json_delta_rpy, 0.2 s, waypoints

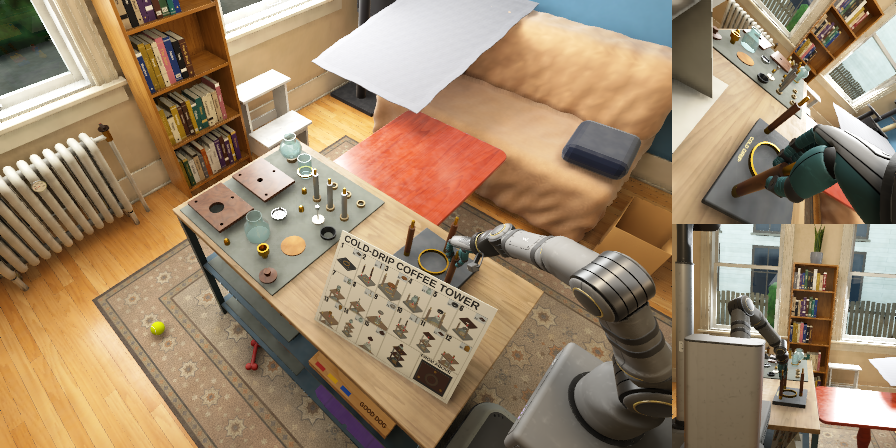R 508 -116 154, -1 2 -100, 97 -26 -2, 12, tips 13 25 104, 18 49 105, 4 50 106. Base. Camera 284 579 1063, 46 -47 -75, -72 -70 -1

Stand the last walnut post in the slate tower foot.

{"arm": {"position": {"x": 2.3, "y": -1.3, "z": 1.6}, "rotation": {"roll": -1.0, "pitch": -0.6, "yaw": -24.5}, "grip": 0.00, "thumb": {"thumb_x": -0.1, "thumb_y": 13.2, "thumb_z": -3.9}, "index": {"index_x": -0.3, "index_y": -7.5, "index_z": -2.6}, "middle": {"middle_x": 0.7, "middle_y": -8.3, "middle_z": -3.8}}, "base": {"forward": -0.2, "left": 0.2, "turn_left": 0.0}}
